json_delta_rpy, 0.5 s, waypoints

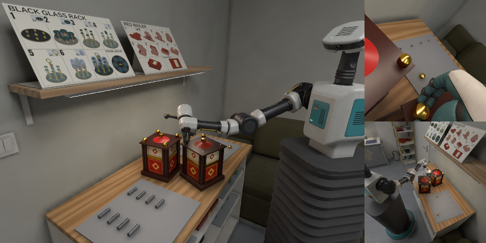R 588 -311 240, 0 0 -100, -39 -92 0, 26, tips 16 26 124, 24 66 125, 7 69 125, -10 43 56, -22 42 51. Base. Camera 775 729 724, -15 -93 -33, -99 15 0

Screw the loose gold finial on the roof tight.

{"arm": {"position": {"x": 0.3, "y": -0.4, "z": -1.3}, "rotation": {"roll": 0.2, "pitch": 0.2, "yaw": 0.1}, "grip": 0.29, "thumb": {"thumb_x": -1.0, "thumb_y": -1.4, "thumb_z": 0.0}, "index": {"index_x": -0.1, "index_y": 0.2, "index_z": -0.1}, "middle": {"middle_x": 0.0, "middle_y": 0.6, "middle_z": 0.0}, "ring": {"ring_x": 0.0, "ring_y": -2.0, "ring_z": 6.0}, "little": {"little_x": 0.0, "little_y": -1.0, "little_z": 3.0}}, "base": {"forward": 0.1, "left": 0.4, "turn_left": 0.0}}
